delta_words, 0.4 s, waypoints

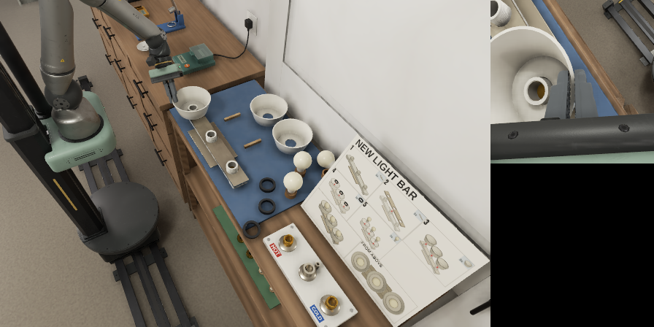R -262 850 978, 24 78 -58, -96 28 -2, 5. Base. Camera 953, 0 78 62, 100 -1 0

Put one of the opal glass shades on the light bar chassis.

R down 9 tipaway 0 close 5
